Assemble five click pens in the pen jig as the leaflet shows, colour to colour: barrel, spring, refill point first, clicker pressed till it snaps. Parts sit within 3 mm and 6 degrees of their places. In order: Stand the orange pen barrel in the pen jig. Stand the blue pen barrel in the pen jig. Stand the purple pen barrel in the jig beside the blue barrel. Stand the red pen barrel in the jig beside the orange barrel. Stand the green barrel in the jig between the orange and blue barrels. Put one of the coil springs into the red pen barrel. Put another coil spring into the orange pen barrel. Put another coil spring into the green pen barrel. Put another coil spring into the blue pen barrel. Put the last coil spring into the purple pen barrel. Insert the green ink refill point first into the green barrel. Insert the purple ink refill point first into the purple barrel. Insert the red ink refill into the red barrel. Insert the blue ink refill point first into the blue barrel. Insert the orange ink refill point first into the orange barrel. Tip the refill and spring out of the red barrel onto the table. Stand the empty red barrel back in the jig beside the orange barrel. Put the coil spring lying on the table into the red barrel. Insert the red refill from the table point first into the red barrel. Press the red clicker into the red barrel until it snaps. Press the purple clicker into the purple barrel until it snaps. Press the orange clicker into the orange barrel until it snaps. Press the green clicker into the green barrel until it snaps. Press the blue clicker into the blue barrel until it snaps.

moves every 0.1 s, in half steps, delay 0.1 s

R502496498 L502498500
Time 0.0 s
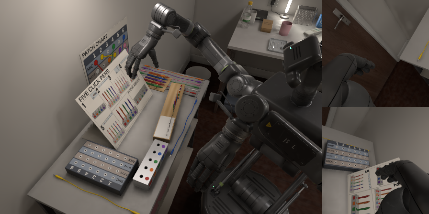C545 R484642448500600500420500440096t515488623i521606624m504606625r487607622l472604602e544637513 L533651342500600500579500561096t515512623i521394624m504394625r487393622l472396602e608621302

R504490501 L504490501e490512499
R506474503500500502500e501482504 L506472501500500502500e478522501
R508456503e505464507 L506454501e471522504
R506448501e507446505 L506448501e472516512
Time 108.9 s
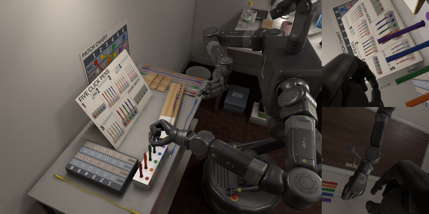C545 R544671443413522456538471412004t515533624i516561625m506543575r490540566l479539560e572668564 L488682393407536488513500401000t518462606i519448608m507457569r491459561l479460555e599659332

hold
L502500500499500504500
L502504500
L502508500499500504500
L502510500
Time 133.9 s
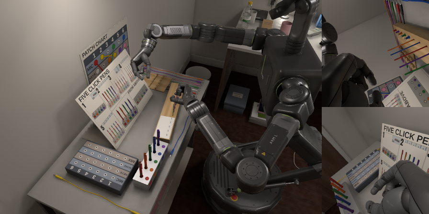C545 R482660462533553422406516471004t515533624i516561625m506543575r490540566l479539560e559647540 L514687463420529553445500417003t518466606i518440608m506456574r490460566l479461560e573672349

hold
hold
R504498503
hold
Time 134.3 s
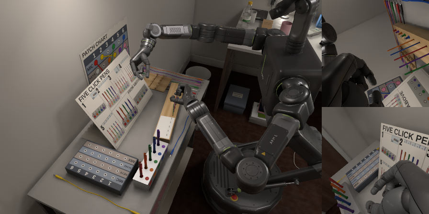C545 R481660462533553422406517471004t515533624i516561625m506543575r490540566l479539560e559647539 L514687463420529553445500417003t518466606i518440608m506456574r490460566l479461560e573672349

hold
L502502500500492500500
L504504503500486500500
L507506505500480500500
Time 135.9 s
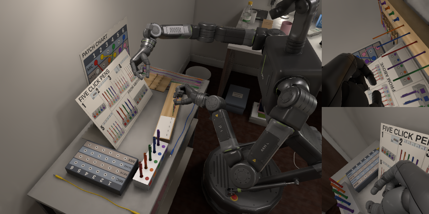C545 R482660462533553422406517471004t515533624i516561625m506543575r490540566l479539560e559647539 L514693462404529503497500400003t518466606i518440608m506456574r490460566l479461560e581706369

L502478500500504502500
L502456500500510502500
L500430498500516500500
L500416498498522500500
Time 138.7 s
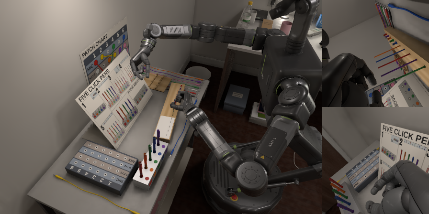C545 R482660462533553422406517471004t515533624i516561625m506543575r490540566l479539560e559647539 L514698463420529552445500416003t518466606i518440608m506456574r490460566l479461560e575679350

L503518505
L502516502
hold
hold
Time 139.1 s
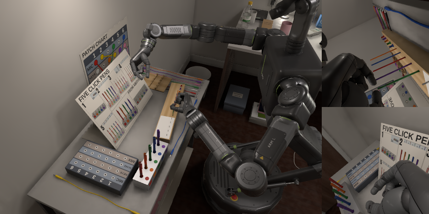C545 R482660462533553422406517471004t515533624i516561625m506543575r490540566l479539560e559647539 L515701464420529553444500417003t518466606i518440608m506456574r490460566l479461560e576681351

hold
L504500501498500498500t500498500i501503500
L502502500t500496500i501506500
hold
Lt500497500i500506499
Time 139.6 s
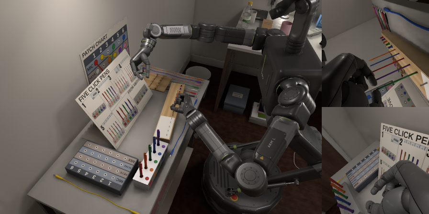C545 R482660462533553422406517471004t515533624i516561625m506543575r490540566l479539560e559647539 L515702463421530553444500417000t518464607i519443609m506456574r490460566l479461560e576681351

hold
Lt500498500
Lt500497500
Lt500496500
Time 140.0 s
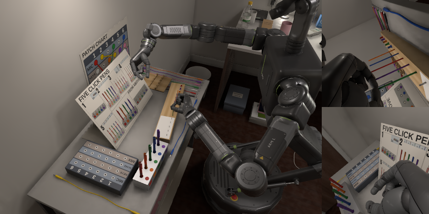C545 R482660462533553422406517471004t515533624i516561625m506543575r490540566l479539560e559647539 L515702463421530553444500417000t518462607i519448608m506456574r490460566l479461560e576681351

Lt500500499
Lt500498498i501504498m500500499r500500499l500500499
Lt501497497i501505497m500500497r500500497l500500497
L504494503
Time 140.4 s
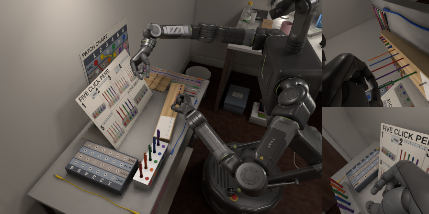C545 R482660462533553422406517471004t515533624i516561625m506543575r490540566l479539560e559647539 L515702463421530553444500417000t517461607i519448608m506456574r490460566l479461559e576681351

L504480503m500500497r500500497l501500497
L502462502500498500500m500500497r500500497
L500452498t500495498m500500497r500500497l500499498
L501448494500496500500m500500497r500500497l500500498
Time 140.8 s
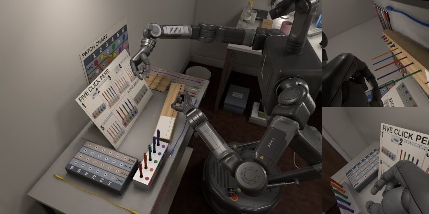C545 R482660462533553422406517471004t515533624i516561625m506543575r490540566l479539560e559647539 L515699463420530553445500417000t518461607i519448608m506456570r491460562l479461556e575679350

L496448481500488500500
L489448464500478500500m500500497r499499498l500499498
L483446447500468500500
L480440439500462500500
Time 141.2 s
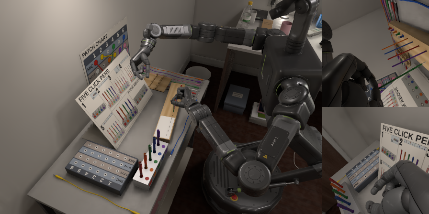C545 R482660462533553422406517471004t515533624i516561625m506543575r490540566l479539560e559647539 L513689459417530546452500413000t518461607i519448608m507456566r490460559l479460553e576674348

L477436432500458500500i501504498m500499499r500498499
L475434430500456500500
L475434430502456500500
L475436432502456502500
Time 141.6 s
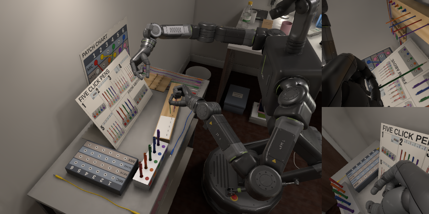C545 R482660462533553422406517471004t515533624i516561625m506543575r490540566l479539560e559647539 L508677445407530522477500403000t518461607i519448608m507455564r490458557l478459552e581675344

L473440430500456502500
L472446427498458500500
L470456423500458500500
L469468419500458500500
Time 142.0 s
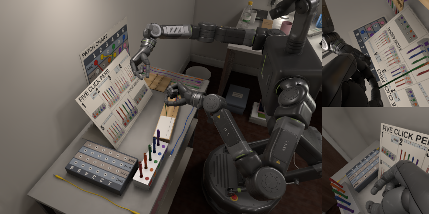C545 R482660462533553422406517471004t515533624i516561625m506543575r490540566l479539560e559647539 L503667431405530497503500400000t518461607i519448608m507455564r490458557l478459552e582673343

L467476415500456500500
L468480413500456500500
L466484411498456502500
L466484413498458502500
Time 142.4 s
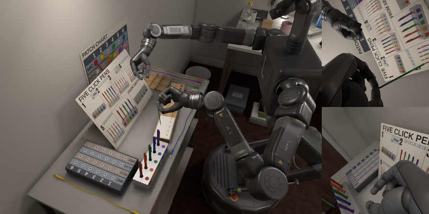C545 R482660462533553422406517471004t515533624i516561625m506543575r490540566l479539560e559647539 L495661411411530467535500406000t518461607i519448608m507455564r490458557l478459552e582671342

L470492425500464500500
L476502438500470500500
L485514462498480500500
L494522483
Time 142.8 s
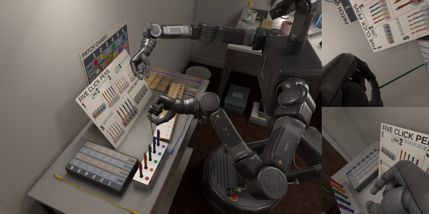C545 R482660462533553422406517471004t515533624i516561625m506543575r490540566l479539560e559647539 L490659396421530447555500417000t518461607i519448608m507455564r490458557l478459552e582671342

L500518498
hold
hold
hold
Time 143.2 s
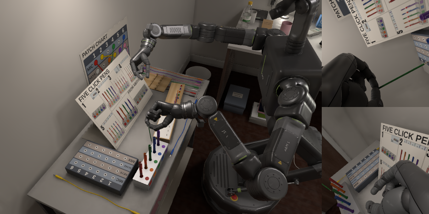C545 R482660462533553422406517471004t515533624i516561625m506543575r490540566l479539560e559647539 L488663392424530442561500420000t518461607i519448608m507455564r490458557l478459552e582673342

L502500502497500504500
L504502503495500507500
L504504503491500509500
L504502503491500509500
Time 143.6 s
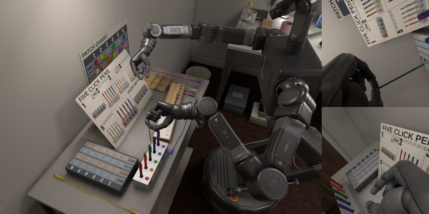C545 R482660462533553422406517471004t515533624i516561625m506543575r490540566l479539560e559647539 L488663392423527442561500420000t518461607i519448608m507455564r490458557l478459552e583673342

L504502503491500507500
L504500503493500507500
L502498502
L502498502
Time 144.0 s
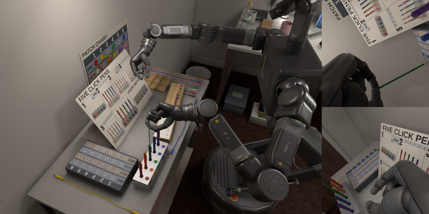C545 R482660462533553422406517471004t515533624i516561625m506543575r490540566l479539560e559647539 L488664392422519440561498420000t518461607i519448608m507455564r490458557l478459552e584674342

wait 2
L502496502
hold
L502502500
L502510500
L502522500
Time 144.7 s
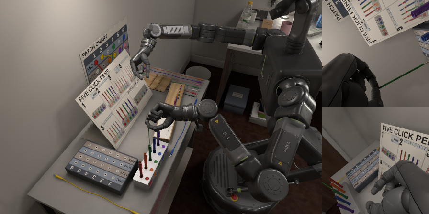C545 R482660462533553422406517471004t515533624i516561625m506543575r490540566l479539560e559647539 L488664392422519440561498421000t518461607i519448608m507455564r490458557l478459552e584675342

L502534502
L504550503
L504564503
L502570502
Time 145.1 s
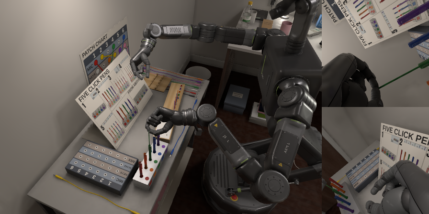C545 R482660462533553422406517471004t515533624i516561625m506543575r490540566l479539560e559647539 L488671392422519440561498421000t518461607i519448608m507455564r490458557l478459552e586677342

L502568502
L502554502
L504536503
L504518501
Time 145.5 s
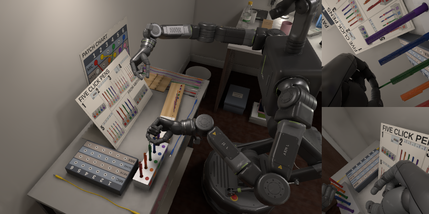C545 R482660462533553422406517471004t515533624i516561625m506543575r490540566l479539560e559647539 L488685392422519440561498420000t518461607i519448608m507455564r490458557l478459552e590682343

hold
hold
hold
L500498502
L500500500
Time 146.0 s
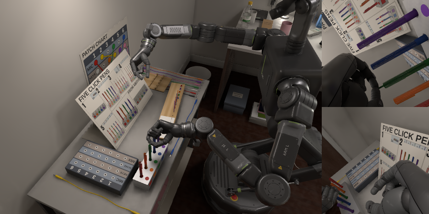C545 R482660462533553422406517471004t515533624i516561625m506543575r490540566l479539560e559647539 L488688392422519440561498421000t518461607i519448608m507455564r490458557l478459552e590683343

hold
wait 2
L504500503
L504502503t501496498
L504506503
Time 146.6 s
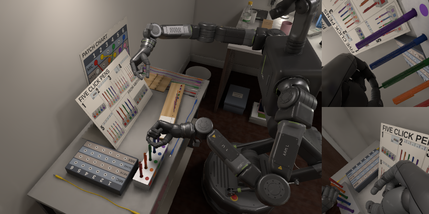C545 R482660462533553422406517471004t515533624i516561625m506543575r490540566l479539560e559647539 L488688392422519440561498421000t518461607i519448608m507455564r490458557l478459552e590683343

L502508502
L502506502
hold
hold
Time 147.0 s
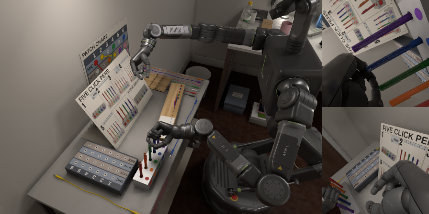C545 R482660462533553422406517471004t515533624i516561625m506543575r490540566l479539560e559647539 L488690392422519440561498420000t518461607i519448608m507455564r490458557l478459552e591684343

Lt501497498i500503498
Lt500499499i500501499
L502498500t500501500i500499500
Lt500502500
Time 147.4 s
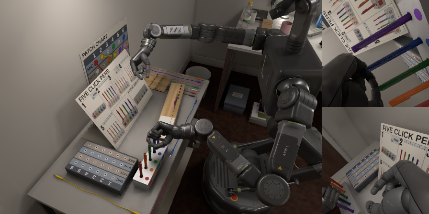C545 R482660462533553422406517471004t515533624i516561625m506543575r490540566l479539560e559647539 L488690392422519440561498420000t518461607i519448608m507455564r490458557l478459552e591684343

Lt500503500i500498500
Lt500503500i500497500
Lt500505500i499492500m500500502r500501501l500500501
Li499492500m500501505r500500502l500500503
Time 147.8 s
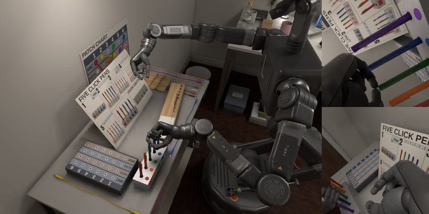C545 R482660462533553422406517471004t515533624i516561625m506543575r490540566l479539560e559647539 L488690392422519440561498420000t518463606i519446608m507455564r490458557l478459552e591684343

Lt500501500m500500506r500503504l500501503
Li500499500m500500506r500501506l500500503
Li500502500m500501505l500500502
Lr500499503l500500502
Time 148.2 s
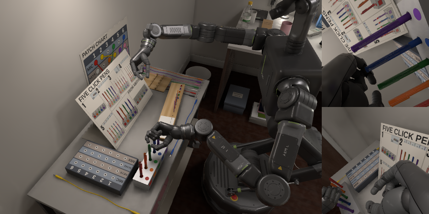C545 R482660462533553422406517471004t515533624i516561625m506543575r490540566l479539560e559647539 L488690392422519440561498421004t518466606i518438608m507456571r490460562l478460556e591684343

Lr500500502
Ll500500501
Ll501500501
Lr500500501
L502494502
L502478502l500501501
